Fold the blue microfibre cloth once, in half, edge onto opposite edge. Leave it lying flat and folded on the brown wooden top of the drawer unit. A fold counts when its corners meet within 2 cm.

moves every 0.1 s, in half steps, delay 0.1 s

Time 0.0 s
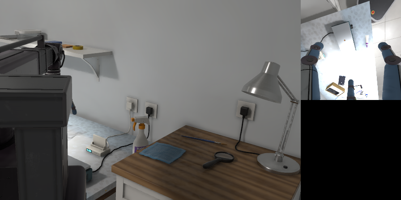C516 R409607555500600500401500483142t500418647i571541647m429541647e409545530

hold
R507500502500504500500t500506500i495497500m505497500
R518500503500512500500t500512500i490494500m510494500
R540500507500526500500i490494500m510494500
R564500510500544500500t500509499i491495499m509495499
R590500515500560500500t500506500i491495500m509495500
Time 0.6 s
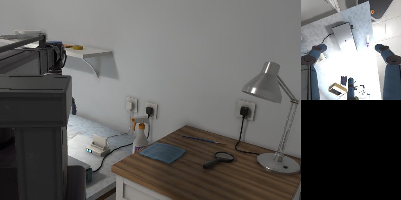C516 R412607555500600500400500492124t500430647i561535647m439535647e413545531

R612500518500574500500t500506500i490495500m510495500
R625500521500582500500t500506500i490494500m510494500
R630500521500586500500t500507500i490494500m510494500
R630500521499588498500t500507500i490494500m510494500
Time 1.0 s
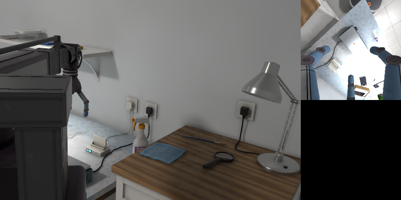C516 R431607559500600500406500534102t500437647i550529647m450529647e430545534

R630500521499588498500t500508500i490494500m510494500
R630500521499588498500t500508500i490494500m510494500
R632500521500588500500t500509500i490494500m510494500
R630500521500586500500t500509500i489494500m511494500
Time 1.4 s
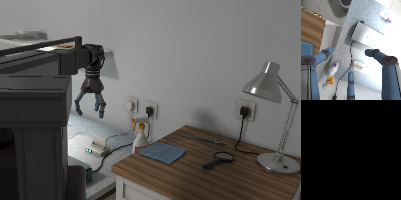C516 R452607562500600500434500575078t500447647i538522647m462522647e448545539

R630500521500586500500t500509500i489494500m511494500
R630500521499586498500t500512500i489494500m511494500
R630500521499588498500t500512500i495497500m505497500
R630500521499588498500t500512500i495497500m505497500
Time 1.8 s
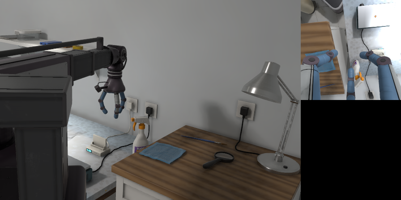C516 R474607566500600500479500598052t500459647i526515647m474515647e467545543

R630500521500588500500t500512500
R623500519500582500500t500504499i493496498m507496498
R610500519500572500500t500515494i478487489m522487489
R588500515499558498500t500504500i500499500m500499500
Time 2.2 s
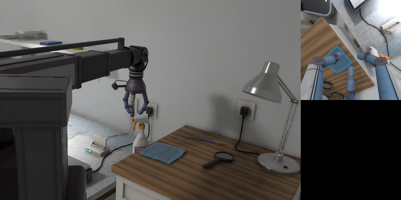C516 R495607570499600500528500596036t500471646i521512646m479512646e486545548

R566500511499544498500t500509497i492495496m508495496
R542500506499530498500t500497503i511507505m489507505
R524500503500518500500t500497502
R511500503
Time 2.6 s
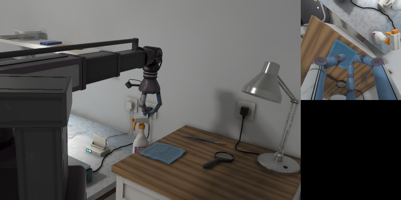C516 R506607571500600500551500586024t500477645i516509644m484509644e494545550

R504500501502504499500
hold
Ri501500500m499500500
hold
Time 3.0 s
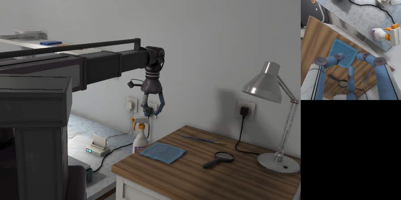C516 R507607572500600500554500584035t500474647i522513646m478513646e495545550

hold
R513500502
R530500503
R562500506498498501500
R590500508
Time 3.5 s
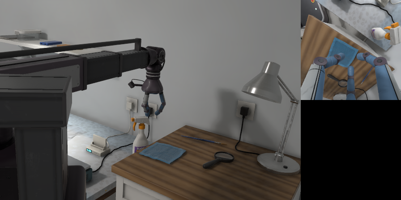C516 R510606572500600500554500584035t500474647i522513646m478513646e498545551

R608500511
R608500511
R593500510
R569500506
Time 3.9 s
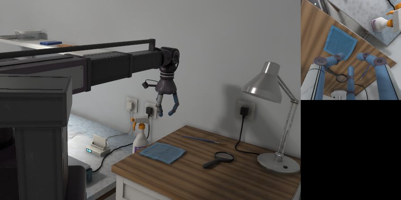C516 R527607574499600500553501585035t500474647i522513646m478513646e515545554

R545500503
R524500503
R511500501
hold
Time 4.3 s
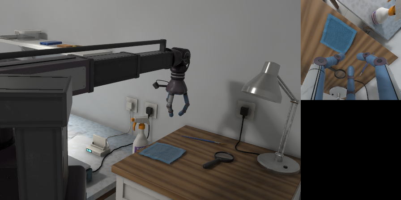C516 R535607575500600500553501585035t500474647i522513646m478513646e520545555

hold
hold
R500504500
R500514500e498514501
R500528500e498528501
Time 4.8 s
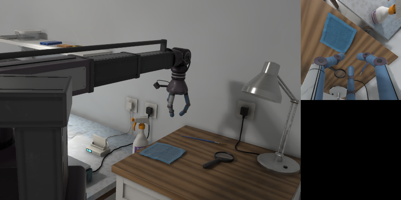C516 R535607575500600500553500585035t500474647i522513646m478513646e520546555

R500546500e498542501
R500560500e498552501
R500570500e498558501
R500572500e498558501
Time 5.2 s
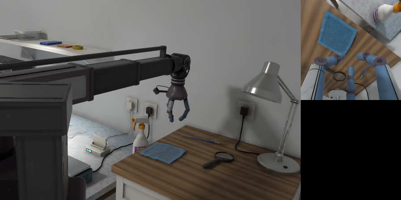C516 R535615575500600500553500585035t500474647i522513646m478513646e520554555

R500572500e498558501
R500572500e498558501
R500572500e498558501
R500572500e498558501
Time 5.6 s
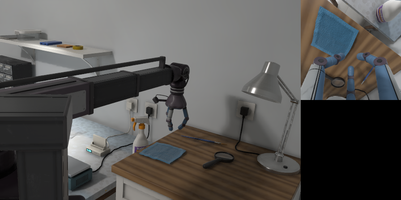C516 R535625575500600500553500585035t500474647i522513646m478513646e520564555

R500572500e498558501
R500568500e498558501
R500560500e498558501
R500546500e498546501
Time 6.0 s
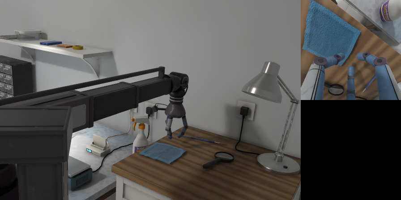C516 R535635575500600500553500585035t500474647i522513646m478513646e520574555

hold
hold
hold
hold
R500506500e498506501
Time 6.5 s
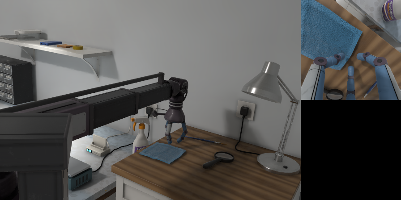C516 R535638575500600500553500585035t500474647i522513646m478513646e520577555

R500520500e498520501
R500534500e498534501
R500540500e498540501
R500532500e498532501
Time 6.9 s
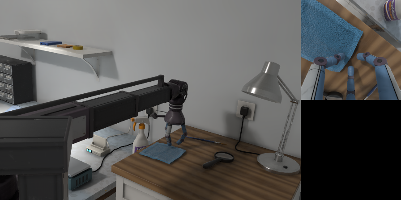C516 R535643575500600500553500585035t500474647i522513646m478513646e520581555

hold
hold
hold
hold
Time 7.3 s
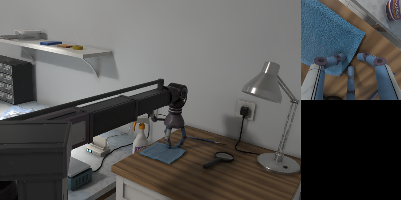C516 R535645574500600499553501585034t500476646i522513646m478513646e520583555

Rt500501501i497499500m503499500
Rt500503501i496498500m504498500
hold
Rt500498500i496497500m504497500
Ri496497500m504497500
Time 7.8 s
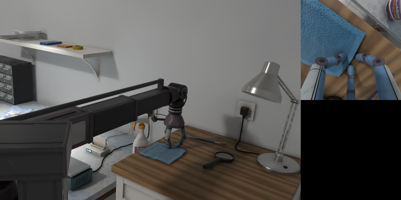C516 R534645574499600499553501585028t500477646i519511646m481511646e520583555

Ri496497500m504497500
Ri496498500m504498500
Rt500498501i496498500m504498500
Ri496498500m504498500
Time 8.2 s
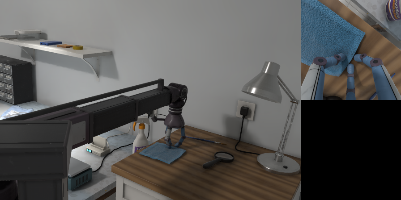C516 R535645574500600499553501585023t500475646i515508647m485508647e520583555

Ri496498500m504498500
Ri496498500m504498500
Ri496498500m504498500
Ri496497500m504497500
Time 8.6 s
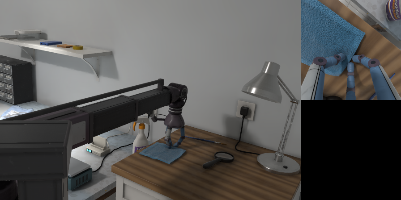C516 R535645574500600499553501585017t500475646i510506647m489506647e520583555

Ri496497500m504497500
Ri496497500m504497500
Ri495497500m505498500
Ri495498500m505498500
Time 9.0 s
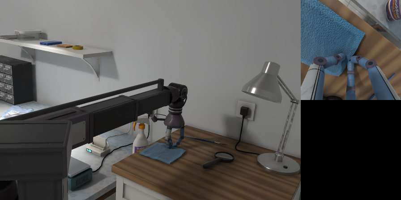C516 R535645574500600499553501585011t500475646i507503647m493503647e520583555

Ri494497500m505497500
Ri495498499m505498499
Rt500514495i480490486m520490486
Rt500527487i467482469m534482469
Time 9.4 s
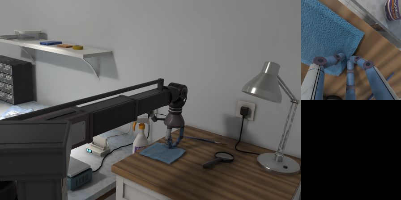C516 R535644575500600500553500585009t500474646i505502648m494502648e520583555

Rt500534480i460479455m540479455
Rt500527483i460481457m540481457
hold
hold
R499498498514500490500
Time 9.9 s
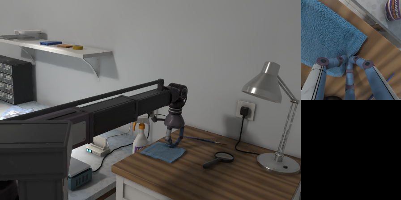C516 R535645575500600500553500585001t500483643i504499646m495498646e520583555

R499494496528500481500
R496488493539500476500
R493482490542498475500
R488474483542498473500
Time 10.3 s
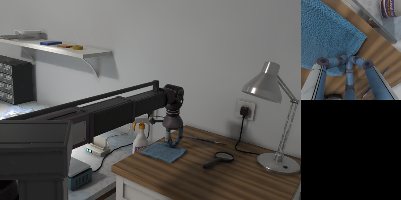C516 R535643574511598518552479583001t500483643i504499646m495498646e513583544

R484468476542500473500
R477464465541500475500
R472462454537500478500
R463466440530500481500
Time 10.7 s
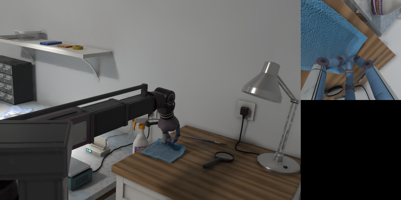C516 R532638570524589540547454575001t500483643i504499646m495498646e502583526

R456472430523500485500
R452486425510500493500
R452500423502500499500
R458514429490500507500
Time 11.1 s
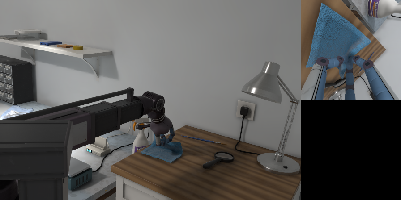C516 R525634558530583547544444571001t500484643i504499646m495498646e491583509

R463522440483500512500
R472526454477500513500
R480526468477500513500
R488518481482500510500
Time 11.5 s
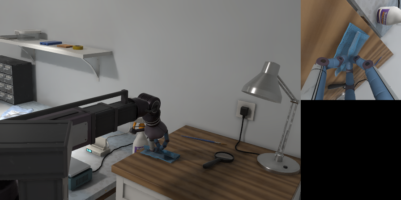C516 R519638549524589538547455576001t500483643i504499646m495498646e489583506

hold
hold
hold
hold
R500500500501500502500i461481458m539482458
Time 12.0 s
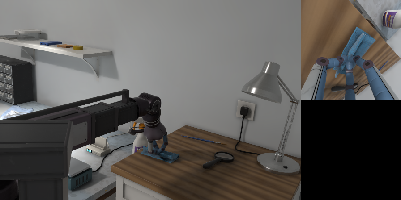C516 R518640548522591534548459578001t500483643i504499646m495498646e489583507

Rt500518490i472487473m528488473
Rt500502499i498502493m503502493
R499500498t500489503i518514500m482514500
R497500497t500486504i522515501m479516501
R496500495t500486504i522515503m478515503
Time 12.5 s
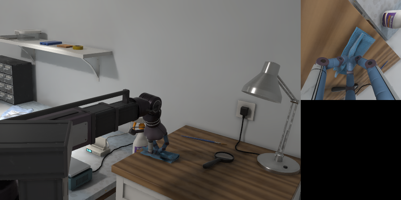C516 R518640547521591534548460578013t500480644i510505644m489505644e490583507

R494500494t500495502i511507502m489507502
R493500490i503502500m497502500
R488498483502502499500t500501500i499499500
R484496476506502498500m501499500
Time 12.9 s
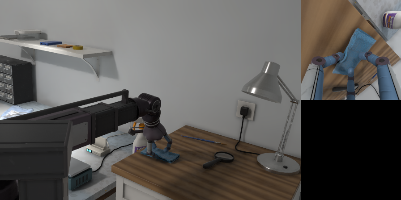C516 R517640546521591534548460578044t500471647i526515646m474515646e488583505

R481492470509500495500
R479488467512500492500
R481482470515500489500
R484476476519500488500
